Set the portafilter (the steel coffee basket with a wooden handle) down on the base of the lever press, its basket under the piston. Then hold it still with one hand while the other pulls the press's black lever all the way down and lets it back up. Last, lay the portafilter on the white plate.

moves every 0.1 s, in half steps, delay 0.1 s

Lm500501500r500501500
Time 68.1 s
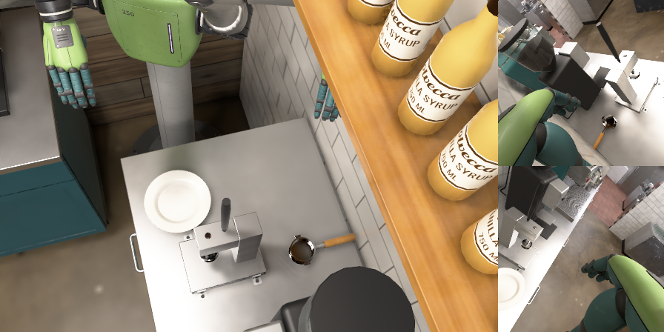C565 R430722398500600499527499404096t515488623i521606624m504606625r487607622l472604602e359722451 L558732401499600500522500598096t515512623i521394624m504394625r487393622l472396602e489700445

L498512493498500499500t500497501i500502501l500501500e494512482
L493532479498502496500t500491502i500505501m500503500r500503500l500502501e484532456
L490556464497506490500t500497501i500501500m500501500r500503500l500502501e472554432
L486576453496506489500t500484503i500509502m500507500l500502501e466576417
L484586449494508488500t500489502i500506502m500505500e465592411
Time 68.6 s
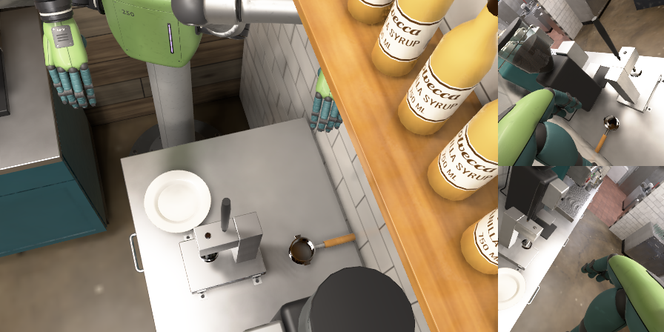C565 R430722398500600499527499404096t515488623i521606624m504606625r487607622l472604602e359722451 L556741396504600498524501597095t515507625i521398625m504396625r488397622l472398603e486706436

L485590448494508485500t500496501i500503501m500503500e467604416
L487590449492508484500t500509498i500496499m500498500l500501501e471612424
L488590450492508484500t500512498i500495499m500497500e476620430
L492590453492510481500i500496499l500500501e482628440
L494592452491512480500l500499500e484638449
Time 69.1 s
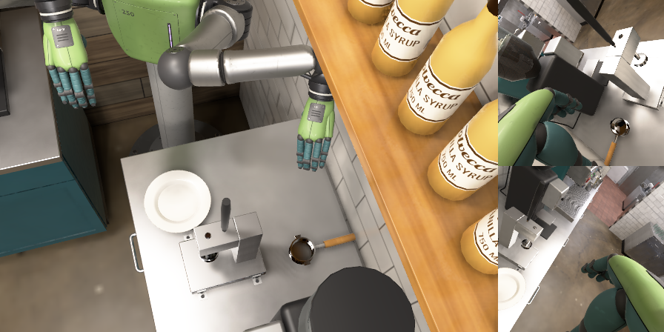C565 R430722398500600499527499404096t515488623i521606624m504606625r487607622l472604602e359722451 L553765382517598491531503595093t515507625i521399626m504398625r488397622l472399604e477734415

L496594453491512480500e490644461
L498596458490512477500e494648472
L501598457489514476500e498656486
L504596460489514476500e506656499
L507596462487514474500e510654513
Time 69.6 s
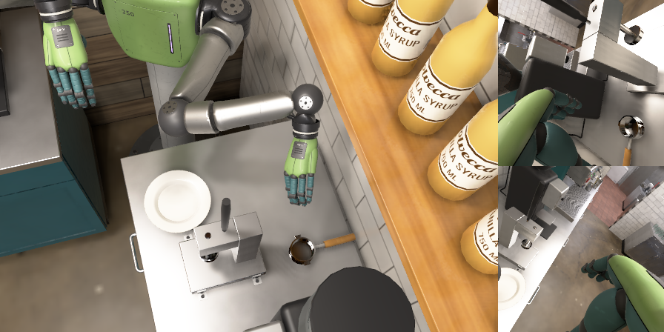C565 R430722398500600499527499404096t515488623i521606624m504606625r487607622l472604602e359722451 L553790369536591479543504590096t515509624i521398625m504398625r488397622l472398604e475774406

L508596461487516474500e515656530
L508598461488516473500e521654545
L508600461488516473500e525650558
L508600461487514474500e533644572
L507600459486514476500e539634582
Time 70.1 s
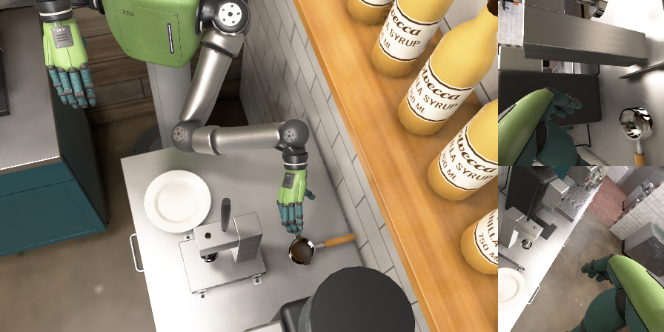C565 R430722398500600499527499404096t515488623i521606624m504606625r487607622l472604602e359722451 L556816358553577463556501583096t515509624i521398625m504398625r488397622l472398604e479815415

L507596462487514477500e549618587
L509588466489512481500e558600584
L508572473493508487500e557574570
L509554482e547548553
L500500500500500500500
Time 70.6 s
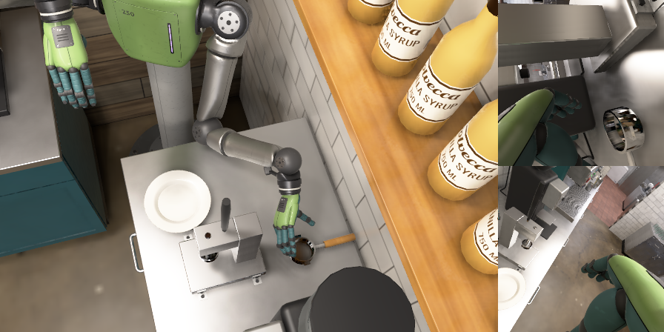C565 R430722398500600499527499404096t515488623i521606624m504606625r487607622l472604602e359722451 L558835350560564452563498577096t515509624i521398625m504398625r488397622l472398604e492843435

hold
hold
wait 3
L500500500e492494494
Le483488489
Le482486488
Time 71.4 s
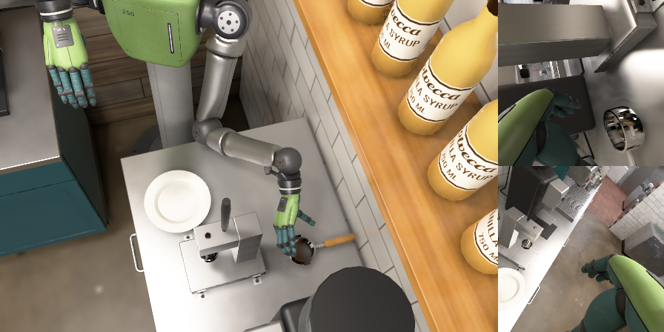C565 R430722398500600499527499404096t515488623i521606624m504606625r487607622l472604602e359722451 L558836350560564452563498577096t515509624i521398625m504398625r488397622l472398604e491843435

hold
L501500498
hold
L500500500
L500500500
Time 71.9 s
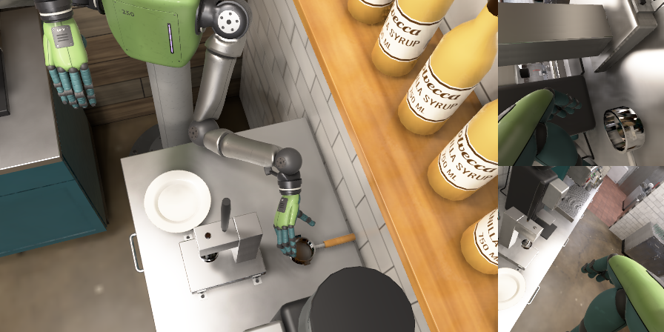C565 R430722398500600499527499404096t515488623i521606624m504606625r487607622l472604602e359722451 L558835349560564452563498577096t515509624i521398625m504398625r488397622l472398604e489841433

Le483486489
Le458462472
L500498500e445444459
Le445434457
Le450430460
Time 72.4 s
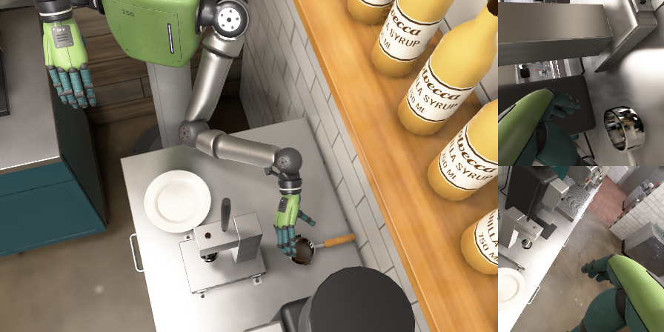C565 R430722398500600499527499404096t515488623i521606624m504606625r487607622l472604602e359722451 L559835349560564452564499577096t515509624i521398625m504398625r488397622l472398604e482834428

L500500500e456426462
Le463426463
Le469422465
L500500500e475420467
L502500501e481418469
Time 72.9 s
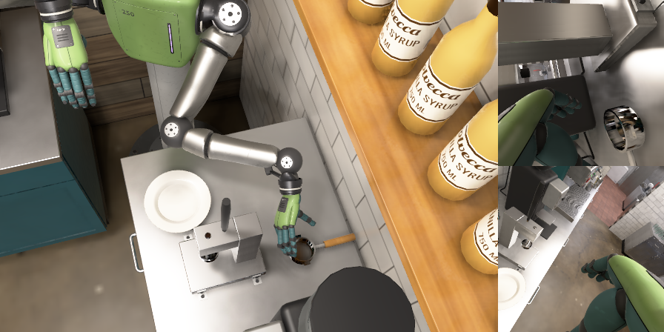C565 R430722398500600499527499404096t515488623i521606624m504606625r487607622l472604602e359722451 L558836349560564452564499577096t515509624i521398625m504398625r488397622l472398604e471815418

Le485420473
L500500500
hold
hold
hold
L505518497e506504499
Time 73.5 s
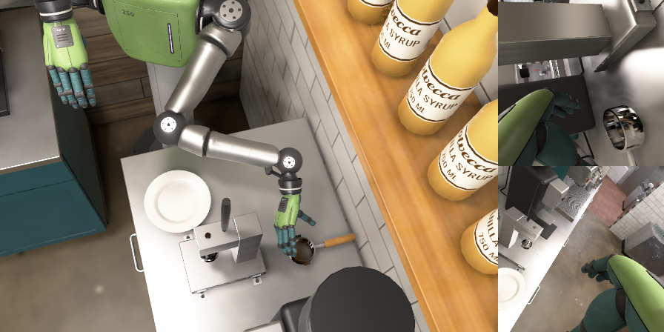C565 R430722398500600499527499404096t515488623i521606624m504606625r487607622l472604602e359722451 L558836349560564452564498577096t515509624i521398625m504398625r488397622l472398604e468800413

L510538490e513516500
L513548487500500497500e516526502
L511544489e516526502
L508528493e512516501
Le504506501
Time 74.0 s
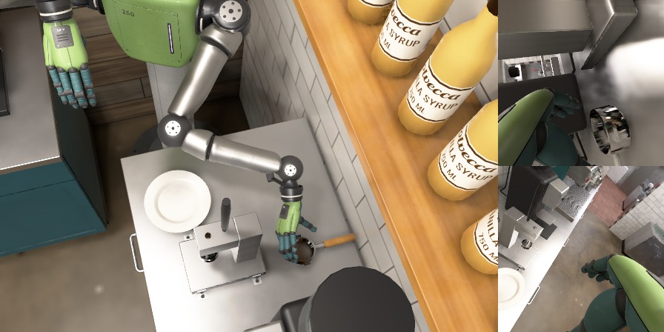C565 R430722398500600499527499404096t515488623i521606624m504606625r487607622l472604602e359722451 L561844347561563452564498577096t515509624i521398625m504398625r488397622l472398604e471805413

hold
hold
L500512500
L500526500
L501532498e505514504
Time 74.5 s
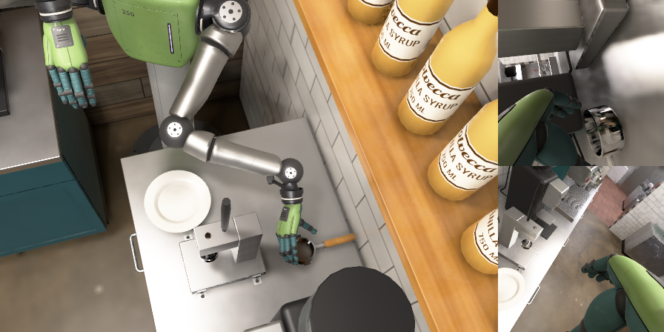C565 R430722398500600499527499404096t515488623i521606624m504606625r487607622l472604602e359722451 L561847347561563452564498577096t515509624i521398625m504398625r488397622l472398604e472806413

L500528497e505510504
L498518499e503506502
L500506500e502502501
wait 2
Lt500493500i500506500m500506500r500506500l500501501
Lt500487500i500511500m500511500r500511500l500506503
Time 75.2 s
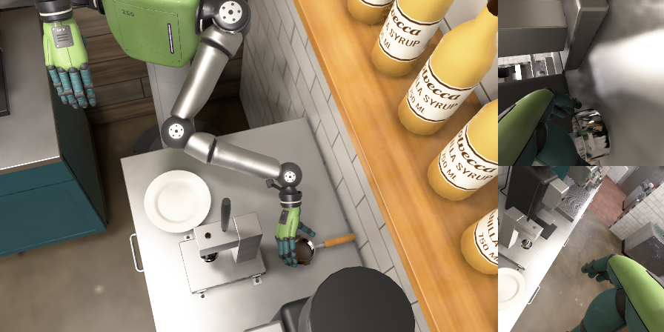C565 R430722398500600499527499404096t515488623i521606624m504606625r487607622l472604602e359722451 L561852346561563452564498577096t515509624i521398625m504398625r488397622l472398604e473808414

L501500498t500487500i500511500m500512500r500512500l500507504
Lt500488500i500510500m500512500r500512500l501510504
Lt500487500i500511500m500512500r500512500l500511503
Lt500497500i500499500m500504500r500508500l500507502
Lt500480499i500507500r500501500
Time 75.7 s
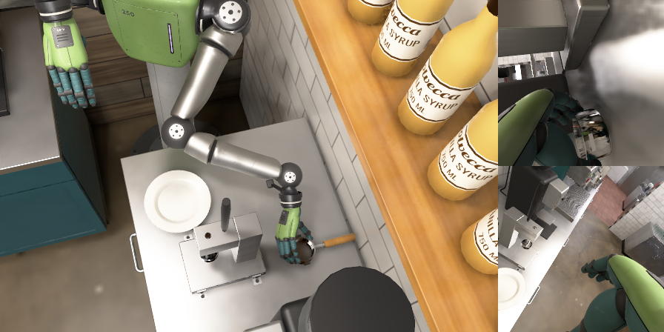C565 R430722398500600499527499404096t515488623i521606624m504606625r487607622l472604602e359722451 L561852346561563452564498577068t516494624i521411626m504412625r488414622l472410609e473808414

Lt502462494i499516500m500507499
Lt503450487i499525498m500513498
Li499526498m500515498
Li499528497m501517497r500501500l500501500
Lm501518497
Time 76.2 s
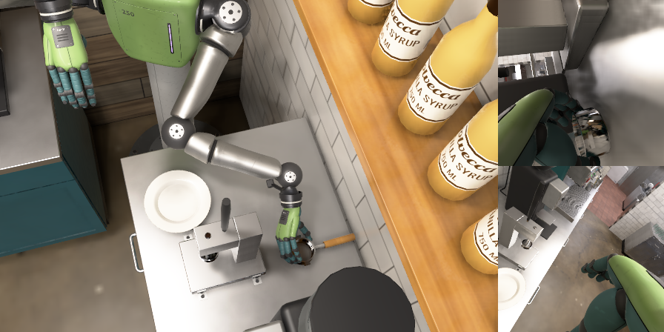C565 R430722398500600499527499404096t515488623i521606624m504606625r487607622l472604602e359722451 L561852346561563452564498577065t515490625i521410626m503410626r488415622l472413609e473808414

hold
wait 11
L496486502498502499500
L492468501498504499500
L487444500500506500500e489472494
L484428500500506500500e487462490
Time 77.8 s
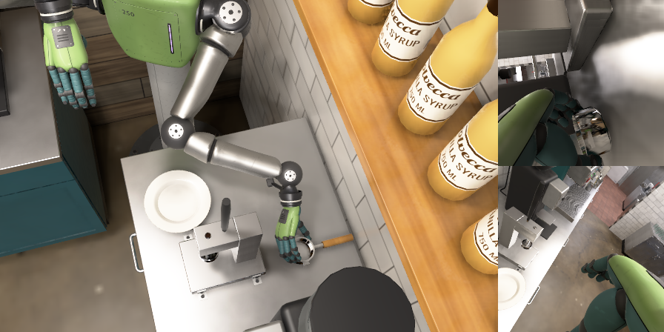C565 R430722398500600500527499404096t515488623i521606624m504606625r487607622l472604602e359722451 L561850346560563451565498576065t519489625i521409625m504410626r488416622l472414610e472808414

L483412505498508499500e489474494
L487404507498508499500e498502503
L488400508500508500500t498455486i499530497e509524505
L489398507501508498500e520530503
L488396508500508497500e531528499
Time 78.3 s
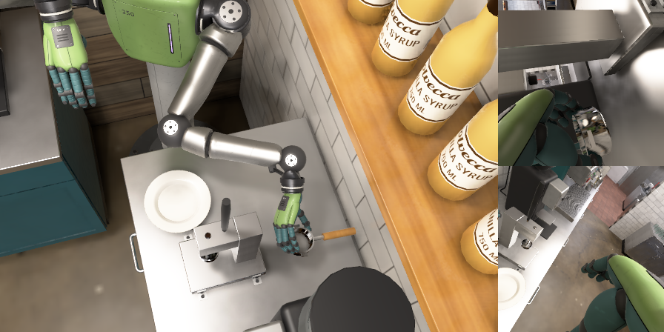C565 R430722398500600500527499404096t515488623i521606624m504606625r487607622l472604602e359722451 L557827347556563446570498571065t519489625i521409625m504410626r488416622l472414609e471805413

L488400508498508499500e541526494
L490400510500508500500e551522490
L491406508500508500500e558516488
L492416507498506499500e554508487
L495438506498504499500t498455486e540502488
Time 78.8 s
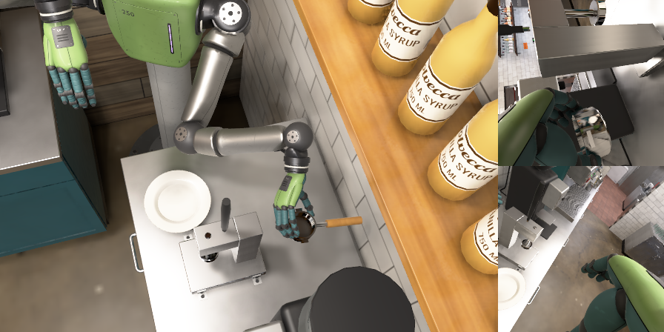C565 R430722398500600500527499404096t515488623i521606624m504606625r487607622l472604602e359722451 L554801350552563443575498566065t518489625i521409625m504410626r488416622l472414609e483811411

L498466503e522498495
L499486502
hold
hold
Le516516505
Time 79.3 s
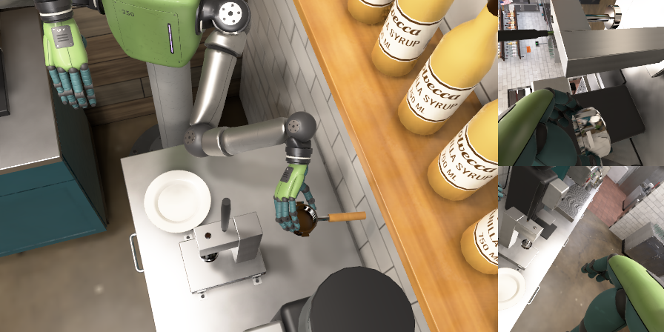C565 R430722398500600500527499404096t515488623i521606624m504606625r487607622l472604602e359722451 L553792350551563442576498565065t516489625i521409625m504410626r488416622l472414609e488811410

Le546544513
Le568558521
Le579560526
L500498500500502500500e584554529
L500498500t498455486m502518497e585546531
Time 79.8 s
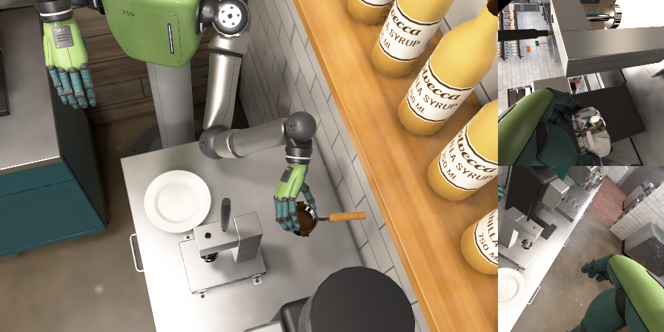C565 R430722398500600499527499404096t515488623i521606624m504606625r487607622l472604602e359722451 L553792350551563442576498565065t516489625i521409626m504410626r488416622l472414609e501822414

Le590540535
L499498502e590532538
L499498502e570520530
Le533510516
hold
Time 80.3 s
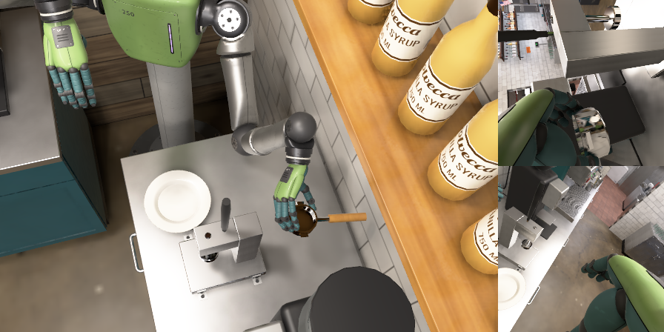C565 R430722398500600499527499404096t515488623i521606624m504606625r487607622l472604602e359722451 L553793350551563442576498565065t514489625i522409626m505409626r488416622l472414609e523831422

hold
hold
L487478510497494495500
L471458520490488490500
L454440530486482486500t501455487
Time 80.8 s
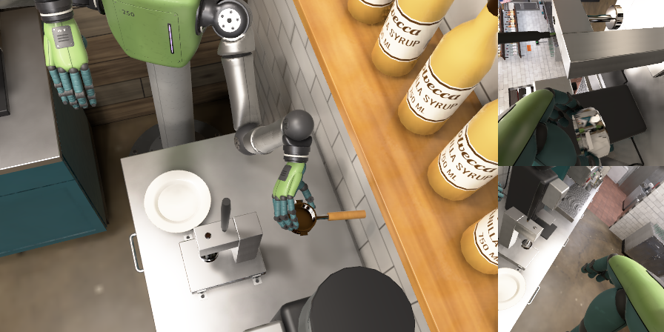C565 R430722398500600500527499404096t515488623i521606624m504606625r487607622l472604602e359722451 L551790352554561442574498567065t514489625i522409626m505409626r488416622l472414609e524831423

L446434533482480484500
L431436535482482481500e475498493
L423448533482484481500e471502495
L412464527484490482500e470508502
L409478522486498482500t502455487m500519497e472512506
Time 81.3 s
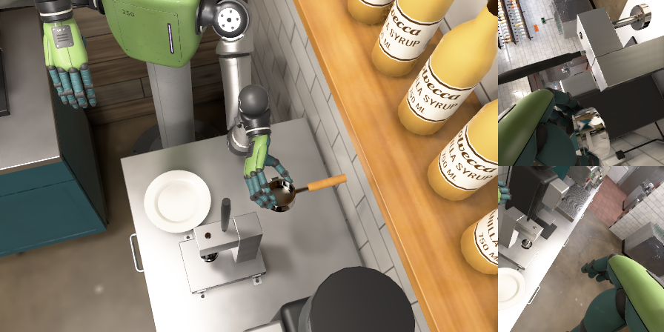C565 R430722398500600500527499404096t515488623i521606624m504606625r487607622l472604602e360722451 L535774360571542444562499578065t514489625i522409626m505409626r488416622l472414609e518831421

L404490516488504483500
L399498509490506487500e487514510
L399506502492508491500e498508506
L400510497495508493500e490504503
L401516493498504496500e491494495
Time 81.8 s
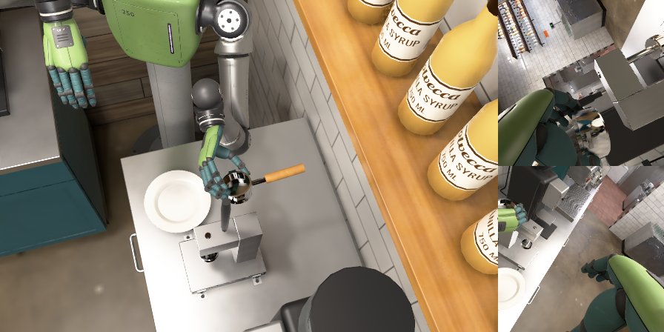C565 R430722398500600500527499404096t515488623i521606624m504606625r487607622l472604602e359722451 L508773363573528438565500576065t516489625i521409626m504409626r488416622l472414609e513834423

L402520489500498497500e479492491
L404526483500488500500e457494494
L406532477502482501500
L414540473502474501500
L423544472502468504500
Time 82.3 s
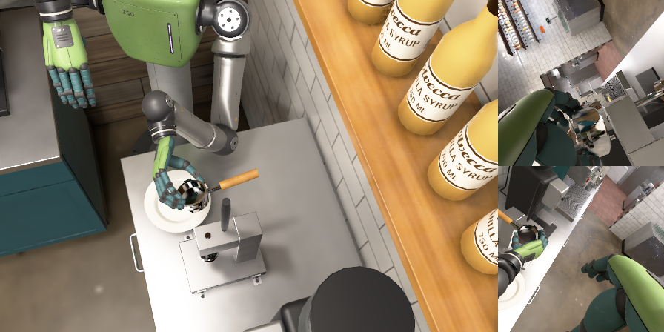C565 R430722398500600500527499404096t515488623i521606624m504606625r487607622l472604602e360722451 L483780359579528445557499582065t516489625i521409626m504409626r488416622l472414609e503833422

L428550469503466505500
L433554465503464505500e445474489
L441560461504464508500e467458474
L449564457503466510500e478448467
L456570452504468511500e479446468
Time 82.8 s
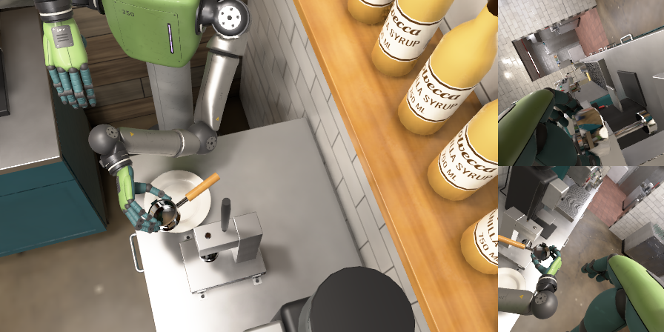C565 R430722398500600499527499404096t515488623i521606624m504606625r487607622l472604602e359722451 L465795350590535475527499596065t516489625i521409626m504409626r488416622l472414609e488827419

L462574452503470512500e474444472
L473578450503472515500e473446476
L483576451502476517500e474450482
L492566458502480514500e477458487
L498552468501486511500e481466492
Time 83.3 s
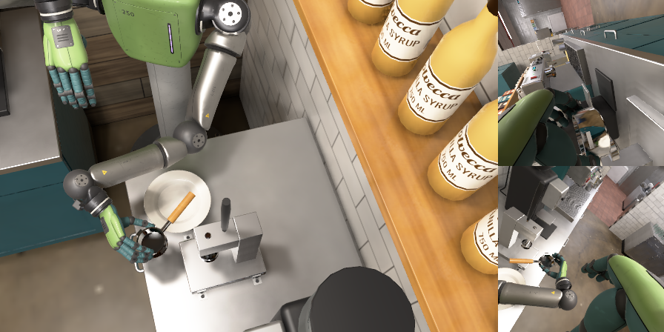C565 R430722398500600499527499404096t515488623i521606624m504606625r487607622l472604602e359722451 L457816338589546500500499600065t516489625i521409626m504409626r488416622l472414609e481812413

L501528483501492508500e490482497
hold
hold
hold
L512512494500496500500e507496495
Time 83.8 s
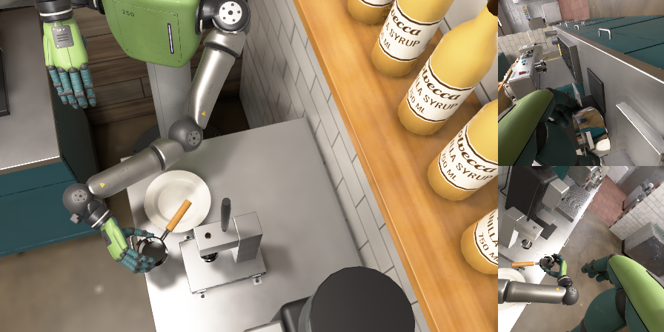C565 R430722398500600499527499404096t515488623i521606624m504606625r487607622l472604602e359722451 L457822335586550505495499600065t516489625i521409626m504409626r488416622l472414609e478808412

L526528490500490500500e512490492
L544542484500482503500e513486490
L555548482499476504500e511482489
L564544484498474506500e513480487
L570542486499472507500e516478487
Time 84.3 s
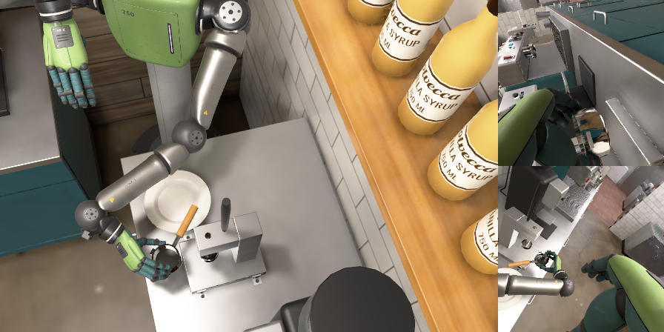C565 R430722398500600499527499404096t515488623i521606624m504606625r487607622l472604602e359722451 L467832332584552517480499598065t516489625i521409626m504409626r488416622l472414609e480805409

L570532492499472507500e518480486
L568524498499474504500e521488489
L564516502499476504500
L558510507499480504500
L550508511500484503500
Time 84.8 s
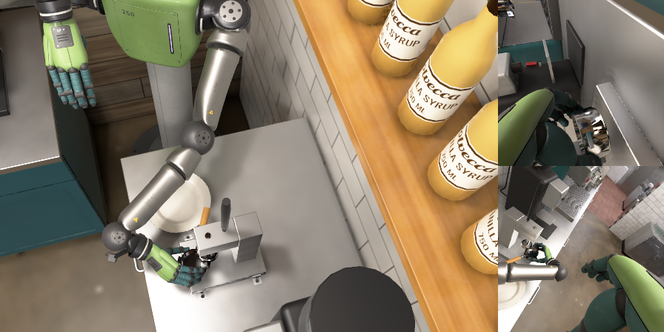C565 R430722398500600499527499404096t515488623i521606624m504606625r487607622l472604602e359722451 L485840331574557536457499590065t516489625i521409626m504409626r488416622l472414609e486802407

L541504509500488503500
L529500508502492501500
L521500506500494500500
L510498503500496500500
hold
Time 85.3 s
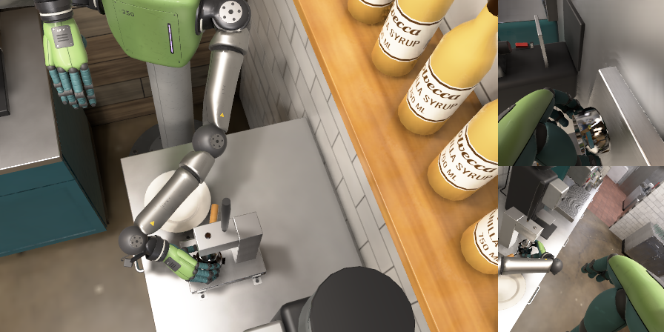C565 R430722398500600500527499404096t515488623i521606624m504606625r487607622l472604602e359722451 L494841334569559542449498586065t516489625i521409626m504409626r488416622l472414609e495805406

L499496502
hold
hold
L498504499
L498508499
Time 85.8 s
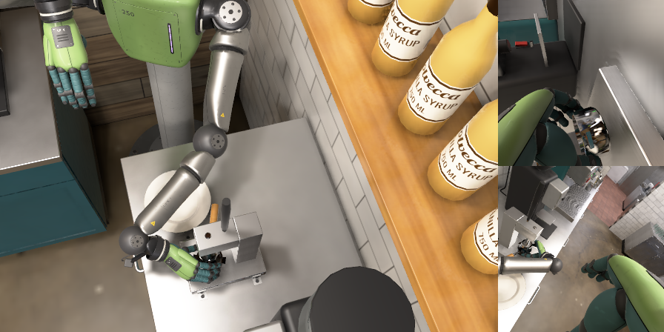C565 R430722398500600500527499404096t515488623i521606624m504606625r487607622l472604602e359722451 L494841334569559542449498586065t516489625i521409626m504409626r488416622l472414609e495805406

L499510502
L500510503t499465492i499523499m501514498
L500506500t499488499i500508501m500505500
L500502500t500501500i500499500m500499500r500499500
Lt501501500i500499500m500499500r500498500l500498500
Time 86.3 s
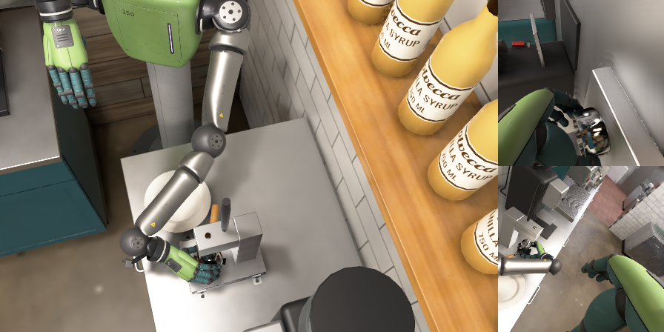C565 R430722398500600499527499404096t515488623i521606624m504606625r487607622l472604602e359722451 L494844334569559542449498586066t515490625i522409626m504409626r488416622l472414609e494806406

Lt501501500i500498500m500498500r500497500l501500500
Lt500501500i500498500m500498500r500497500l501499500
Lt500505499i499495500m500495500r500494500l500497499
Lt500513499i499490499m500490499r500490500l500491497
Lt500517499i500490498m500488499r500486500l500488495
Lt499512500i500493499l500491497
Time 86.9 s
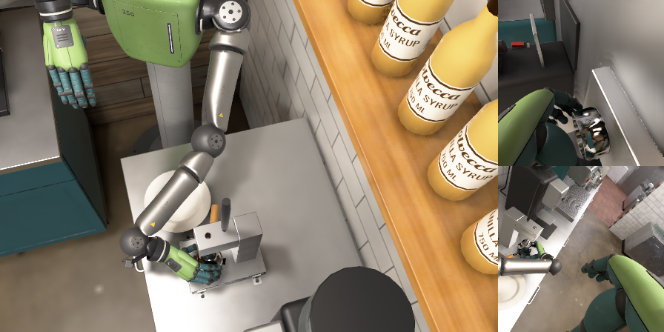C565 R430722398500600499527499404096t515488623i521606624m504606625r487607622l472604602e359722451 L494844334569559542449498586080t516497624i521401625m504402626r488409622l473410608e494805406

Lt499505500m500496500
Lm500501500
Lt500499500i500502501m500503500l500498499
Li500503501m500504500
Li500504501m500504500
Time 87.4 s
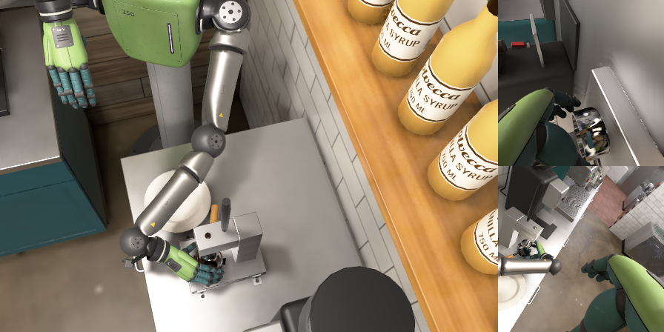C565 R430722398500600499527499404096t515488623i521606624m504606625r487607622l472604602e359722451 L494844334569559542449498586096t515508624i521394624m504395625r487398622l472401605e494805406

hold
Lm500501500
hold
L500496500500502500500
L500486500500508500500
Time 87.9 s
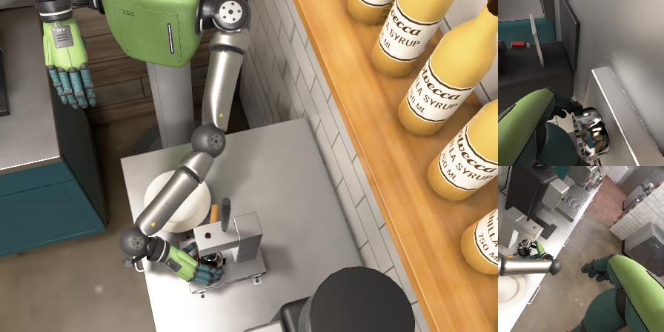C565 R430722398500600499527499404096t515488623i521606624m504606625r487607622l472604602e359722451 L494844334569559542449498586092t515508624i521403627m504399625r487398622l472399604e494806406

L499474502499514502500
L500470503499520502500
L499472504500526500500
L499482504500532500500
L499494504502536501500
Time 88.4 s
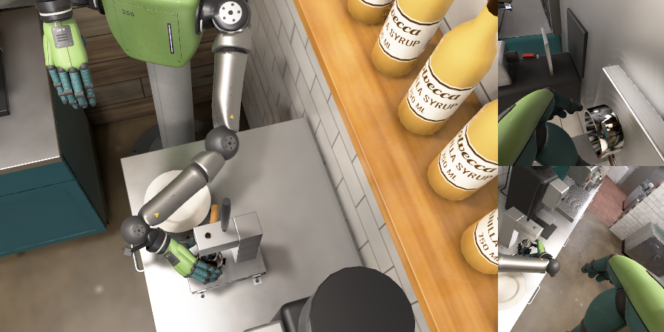C565 R430722398500600499527499404096t515488623i521606624m504606625r487607622l472604602e359722451 L494838334574559531463498593093t515508624i521403627m504399625r487398622l472399604e505809406

L501500506502536501500e565514511
L499502507500536503500
L499500507500536503500
L501500506502536501500
L502500504500536500500
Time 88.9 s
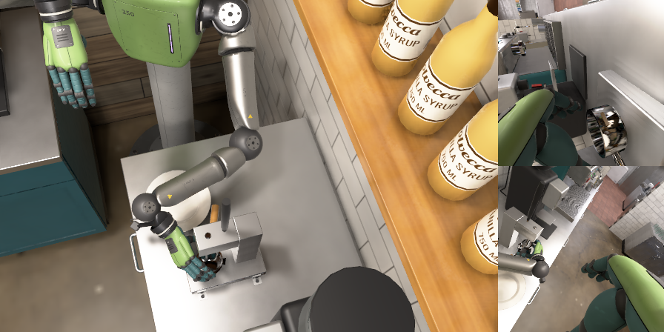C565 R430722398500600500527499404096t515488623i521606624m504606625r487607622l472604602e359722451 L494837335580560504497498600093t515508624i521403627m504399625r487398622l472399604e521813410

L502502507500538503500
L502500507500536503500
L503500505500538503500
L503500505500536503500
L505502507502536501500
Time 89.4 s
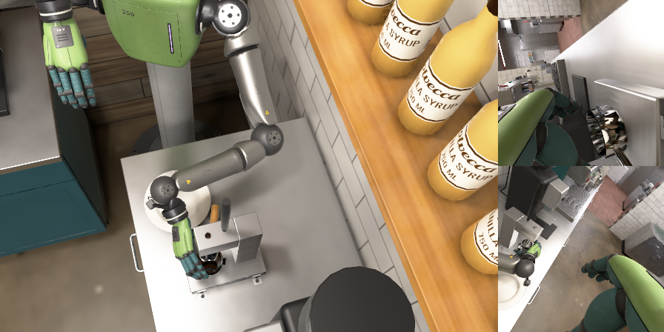C565 R430722398500600500527499404096t515488623i521606624m504606625r487607622l472604602e359722451 L494837335576561477531498595093t515508624i521403627m504399625r487398622l472399604e537815415

L503500505502538501500
L503502505500538503500e557484525
L503504505500536503500e555482523
L505508504502534501500
L505518504502532501500
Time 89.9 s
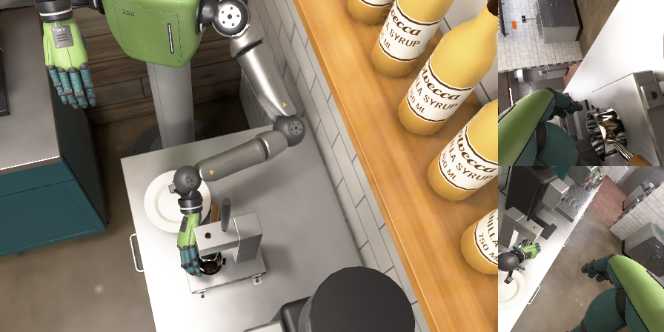C565 R430722398500600499527499404096t515488623i521606624m504606625r487607622l472604602e359722451 L494838336562562453562498579093t515508624i521403627m504399625r487398622l472399604e552812422

L505528504502528501500
L503530502500518500500
L500524500
L500516500
L502508501502500501500
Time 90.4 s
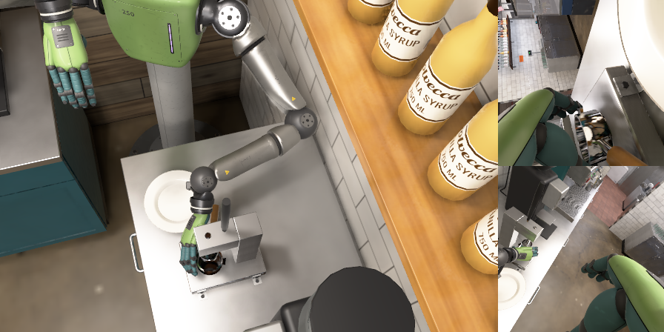C565 R430722398500600499527499404096t515488623i521606624m504606625r487607622l472604602e359722451 L495843336551563441576498564093t515508624i521402627m504399625r487398622l472399604e559811427

L503500500i500496498
Li500495498
Li500495497
Lt500495500i500493498m500503500r500502500
L501498498t500490500i500495498m500509500r500508500l500504502
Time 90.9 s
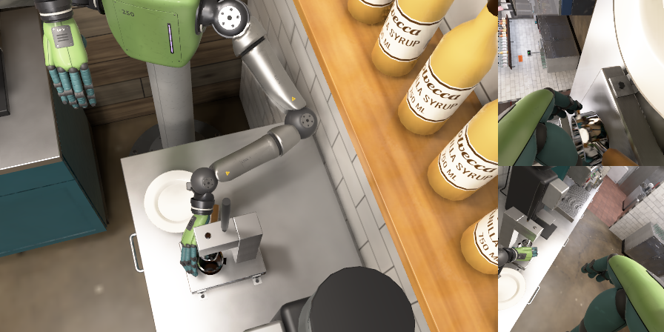C565 R430722398500600499527499404096t515488623i521606624m504606625r487607622l472604602e359722451 L495844336551563442576498564093t515508624i521401626m504399625r487398622l472399604e559811427

L503498500500498500500t500486500i500496499m500513500r500512500l500507503
L503498500t500487500m500512500r500512500l500507503
R503502500 L503500500t500486500m500512500r500512500l500506503
R515506494493494505500 Lt500498500m500512500r500512500l500508502
R528510487487488510500 Lt500481499i500511503m500504500r500497500l500502501
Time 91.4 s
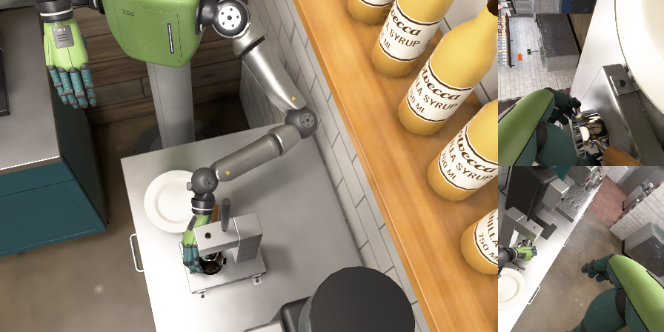C565 R431722398500600499527499404096t515488623i521606624m504606625r487607622l472604602e360722451 L495844336552563442576498565075t515494624i521396625m504412625r488415622l472407608e559811427

R543514481482484514500 Lt502463494i500520504m500508499
R550518478478480515500 L500500500t503449487i499528504m500512498
R553520478476478517500 Li499522502m500516497l500501500
R551520477476478517500t500502501i500498501m500497500r500497500l500498501 Li499522501m500517497l500504501
R553520475475480519500t500505501i500495501m500495500r500495500l500497502 Lt504453486i500522502l500502501
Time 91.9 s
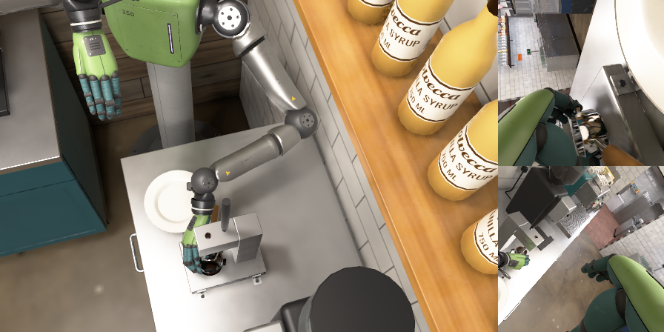C565 R443727392488597479544487411096t515488623i521606624m504606625r487607622l472604602e365723448 L495844336552563442576498565068t515491625i520404627m504411625r488410622l472409609e559811427

R554522477475480519500t500507501i500493501m500493500r500493500l500495503e526498490 L500500500500498500500m501518497r500501500l500499500
R553520478476480517500t500511501i500490500m500489500r500490500l500493503 L498496499500490500500
R551520477476478517500t500513500i500488500m500488500r500488500l501491504 L497492498498480499500l500501500
R553522475476478517500t500512500i500488500m500488500r500488500l501492503 L495490496497470500500m500519497l500503501
R551522477475478516500t500501500i500499500m500499500r500494500l500494503 L495490496499464502500l500501500
